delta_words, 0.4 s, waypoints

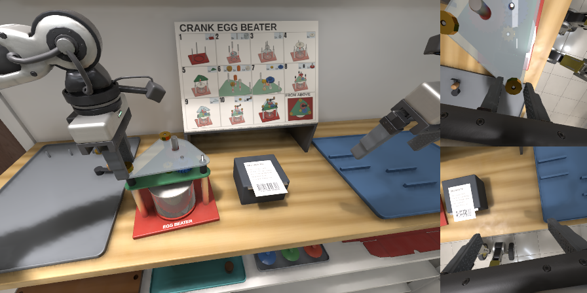R 293 194 255, -7 94 34, 98 0 20, 110. L -182 242 262, 0 100 1, 17 1 -99, 35. Base. Camera 420, 0 60 80, 100 0 0

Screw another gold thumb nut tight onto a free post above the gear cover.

R right 0 L right 0 ccw 51 B500500500
